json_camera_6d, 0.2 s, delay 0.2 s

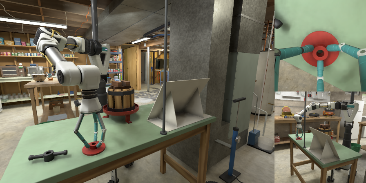R -185 223 574, 2 98 18, 83 -11 54, 33, tips 0 -23 199, 20 12 199, -19 11 199. Base. Camera 342, -1 -98 -18
{"arm": {"position": [-0.185, 0.223, 0.574], "rotation": [-0.555, -0.136, 0.821, 0.831, -0.114, 0.544], "gripper": 0.033, "thumb": [0.000, -0.023, 0.199], "index": [0.020, 0.012, 0.199], "middle": [-0.019, 0.011, 0.199]}, "base": [0.000, 0.000, 0.000]}

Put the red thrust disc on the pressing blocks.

{"arm": {"position": [-0.185, 0.216, 0.573], "rotation": [-0.555, -0.135, 0.821, 0.831, -0.114, 0.544], "gripper": 0.014, "thumb": [0.000, -0.007, 0.194], "index": [0.000, 0.000, 0.192], "middle": [0.001, -0.001, 0.191]}, "base": [0.000, 0.000, 0.000]}
